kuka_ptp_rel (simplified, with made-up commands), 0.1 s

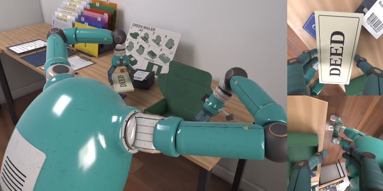R joints 89 98 -45 122 -45 90 38, 340 -239 904, -37 37 -85, -92 -28 28, 36, tips 0 -27 146, 12 26 146, -12 26 146. L joints 117 91 -75 117 -77 90 19, 462 282 876, 1 1 -100, 82 -58 0, 89, tips 0 56 146, 12 -50 147, -12 -50 147. Torso joints 332. Base. Camera -345 -609 1487, 64 58 -51, 67 -74 0

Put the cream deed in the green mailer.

L: PTP_REL {A1 0.71, A2 -3.47, A3 0.51, A4 1.43, A5 0.01, A6 0.05, A7 8.47}
L: GRIP(74.6)
